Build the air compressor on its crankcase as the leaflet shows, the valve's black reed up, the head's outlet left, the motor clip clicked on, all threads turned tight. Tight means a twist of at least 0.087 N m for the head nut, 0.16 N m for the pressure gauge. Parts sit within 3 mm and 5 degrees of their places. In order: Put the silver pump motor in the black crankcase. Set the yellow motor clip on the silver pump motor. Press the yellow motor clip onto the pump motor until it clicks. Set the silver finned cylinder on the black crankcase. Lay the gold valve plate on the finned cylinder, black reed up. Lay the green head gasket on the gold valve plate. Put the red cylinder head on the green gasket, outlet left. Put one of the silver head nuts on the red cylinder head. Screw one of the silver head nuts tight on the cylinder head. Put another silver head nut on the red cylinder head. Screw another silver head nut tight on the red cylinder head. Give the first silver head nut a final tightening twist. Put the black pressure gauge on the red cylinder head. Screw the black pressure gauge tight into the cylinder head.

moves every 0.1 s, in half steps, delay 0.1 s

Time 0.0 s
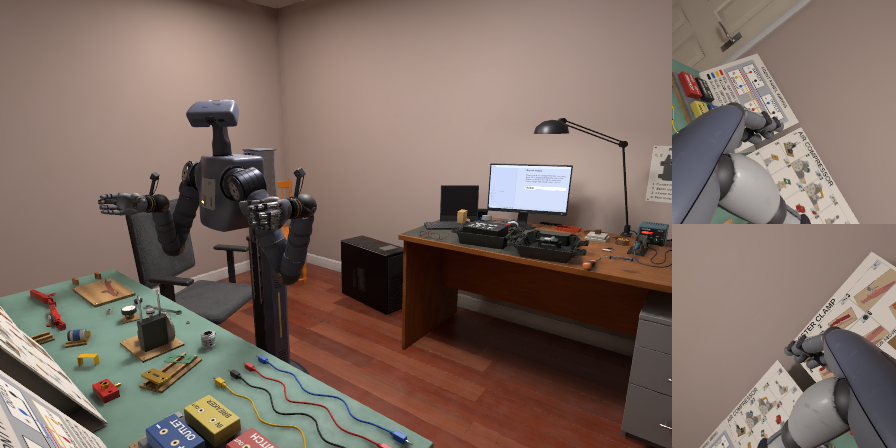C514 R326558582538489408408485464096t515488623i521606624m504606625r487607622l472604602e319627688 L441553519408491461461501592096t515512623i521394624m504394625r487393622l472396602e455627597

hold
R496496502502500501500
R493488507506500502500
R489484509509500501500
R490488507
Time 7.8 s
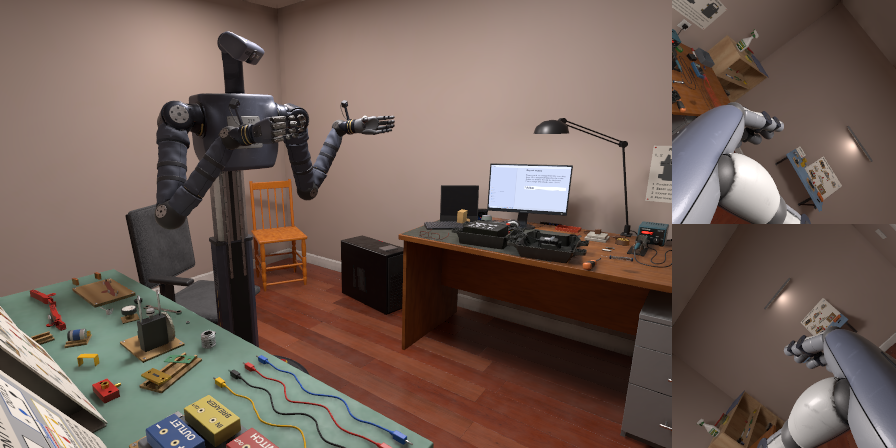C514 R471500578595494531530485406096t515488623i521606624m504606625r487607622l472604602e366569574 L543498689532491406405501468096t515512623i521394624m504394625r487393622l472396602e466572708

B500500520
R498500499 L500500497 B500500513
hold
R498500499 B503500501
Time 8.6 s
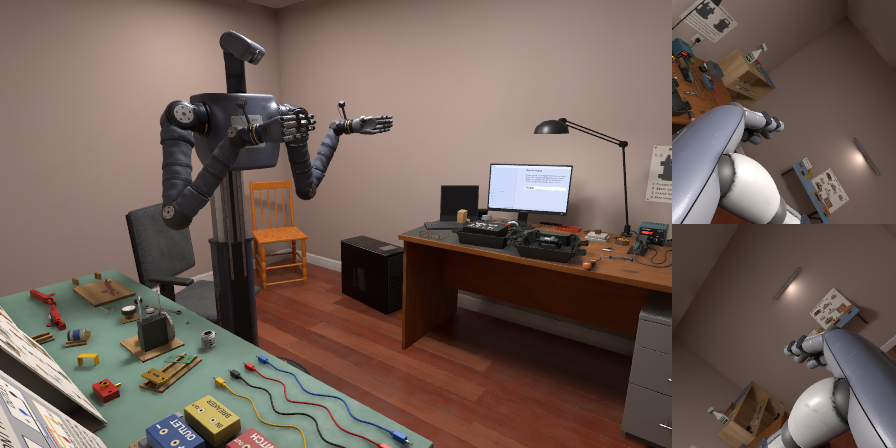C514 R477499578593494536535485408096t515488623i521606624m504606625r487607622l472604602e374569569 L544498694537491408407501463096t515512623i521394624m504394625r487393622l472396602e465572709

B538500500
B544500499
B550500499
B555500499
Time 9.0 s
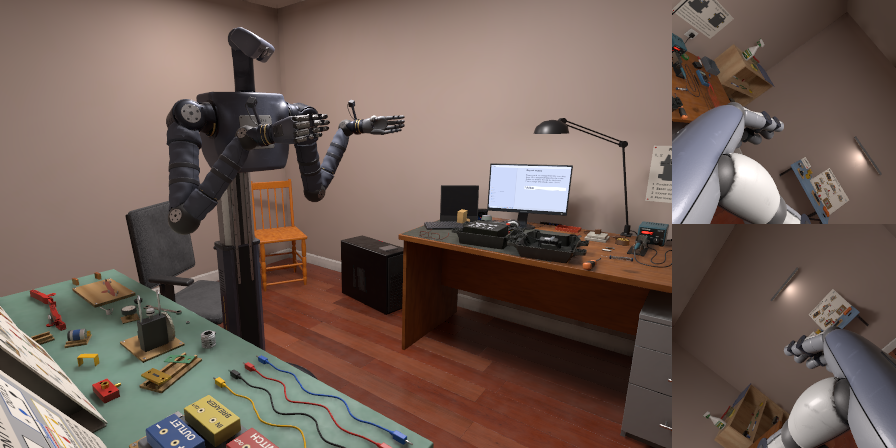C514 R488500565593494536535485407096t515488623i521606624m504606625r487607622l472604602e384569557 L555498680537491408407501463096t515512623i521394624m504394625r487393622l472396602e475572697

B560500500
B564500500
B567500500
B570500499
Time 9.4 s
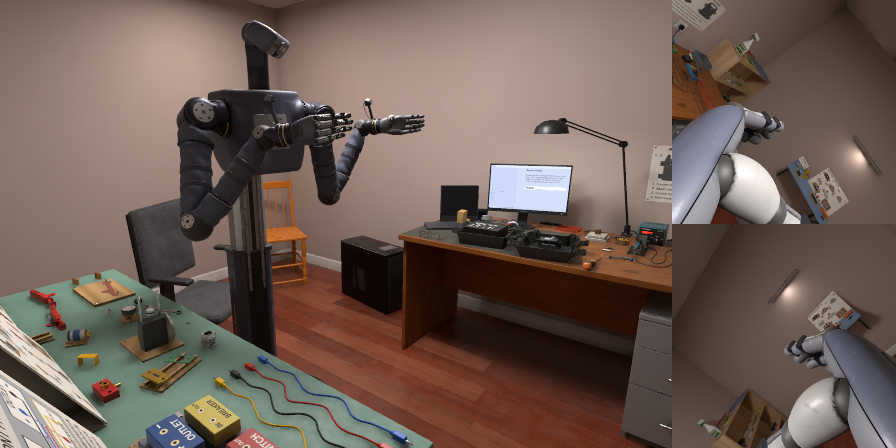C514 R504500544593494536535485407096t515488623i521606624m504606625r487607622l472604602e400569537 L572498659537491408407501463096t515512623i521394624m504394625r487393622l472396602e491572677

B572500499
B572500499
B572500499
B572500499
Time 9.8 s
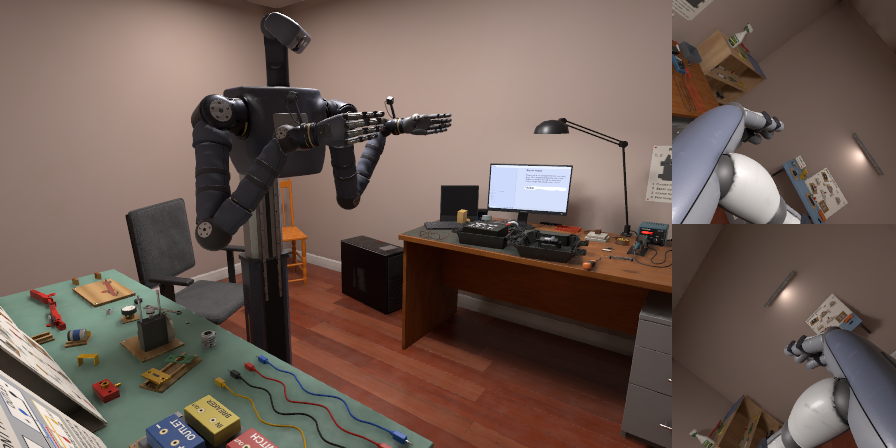C514 R524500519593494536535486407096t515488623i521606624m504606625r487607622l472604602e418569513 L591498634537491407407501463096t515512623i521394624m504394625r487393622l472396602e510572652

B571500500
B568500500
B565500499
B562500499
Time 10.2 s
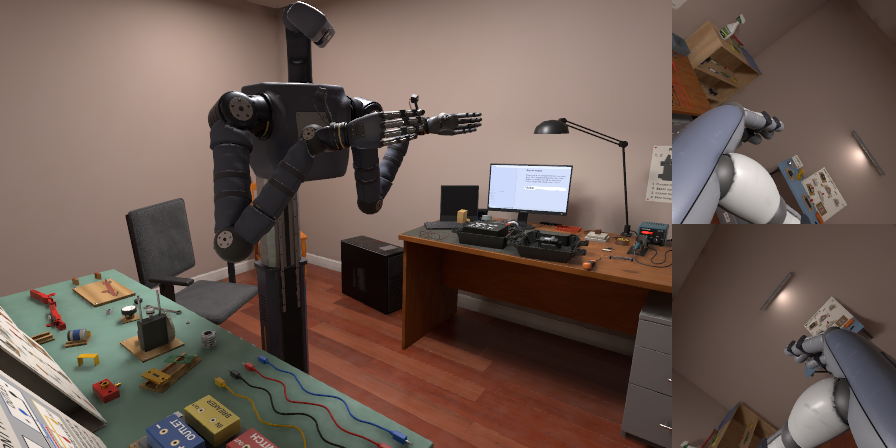C514 R543500495593494536535486407096t515488623i521606624m504606625r487607622l472604602e437569489 L610498610537492407407501463096t515512623i521394624m504394625r487393622l472396602e529572628

B558500500
B552500500
B546500499
B541500499
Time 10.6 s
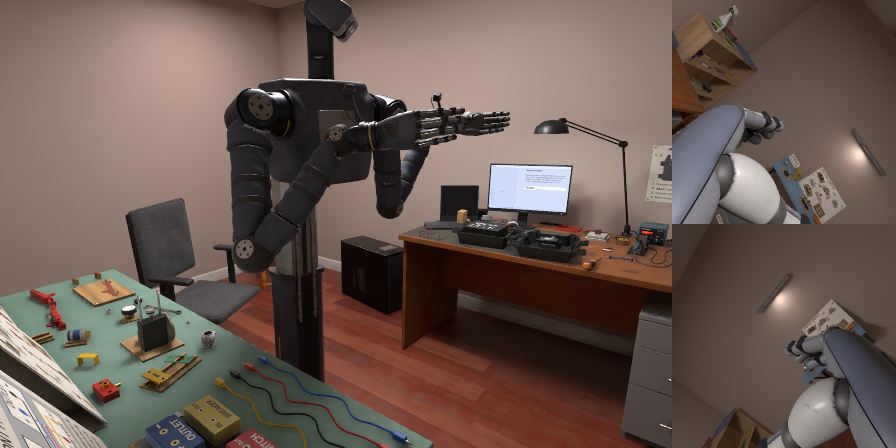C514 R556500478593494536535486407096t515488623i521606624m504606625r487607622l472604602e453569469 L624498592537492407407501463096t515512623i521394624m504394625r487393622l472396602e545572609

B534500500
B527500500
B520500500
B512500500
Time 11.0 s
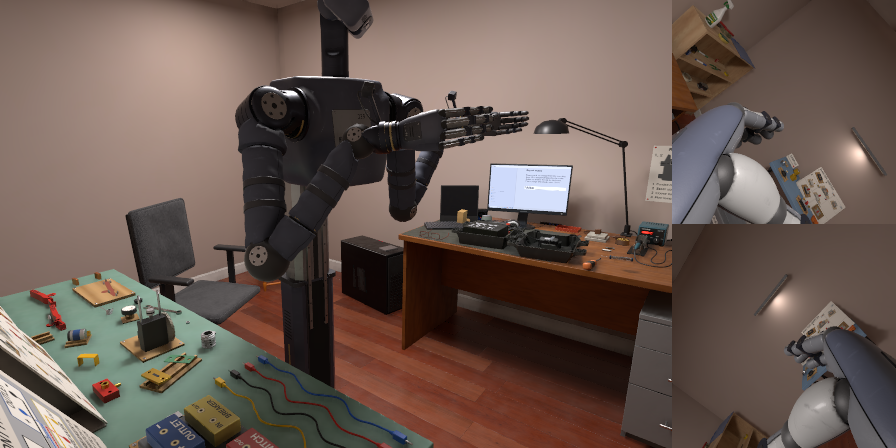C514 R566500465593494536534486407096t515488623i521606624m504606625r487607622l472604602e462569458 L634498579536492407407501463096t515512623i521394624m504394625r487393622l472396602e554572597

hold
B501500497
B500500491
B500500484
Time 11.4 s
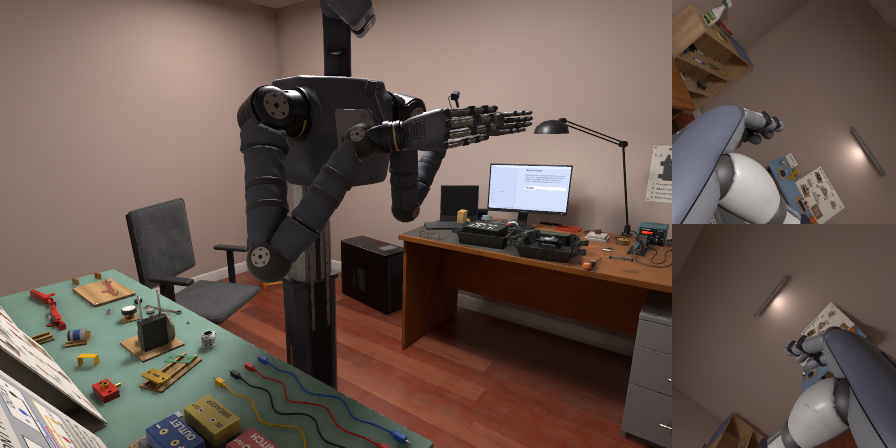C514 R567500463593494535534485407096t515488623i521606624m504606625r487607622l472604602e464569455 L635498578536491407407501464096t515512623i521394624m504394625r487393622l472396602e557572594

B500500477
R501502496 L502500494 B500500470
R500500497 B500500464
B500500459
